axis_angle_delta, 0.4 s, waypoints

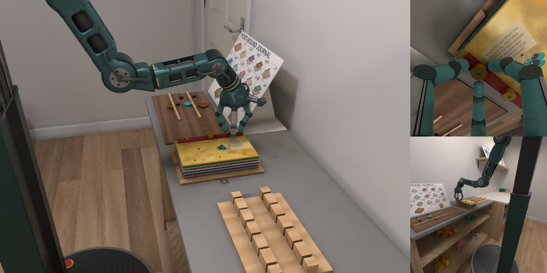R 550 23 76, 0 0 -100, -98 -22 0, 34, tips 0 -25 152, 22 12 152, -22 13 153. Base. Camera 212 -948 630, 21 84 -49, 97 -25 0

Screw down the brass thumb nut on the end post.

position: -0.1 0.0 -0.1; rotation: -0.01 0.01 1.00 45.7; gripper: 1.8; thumb: 0.0 1.0 0.0; index: -0.8 -0.5 0.1; middle: 0.5 -0.3 0.0
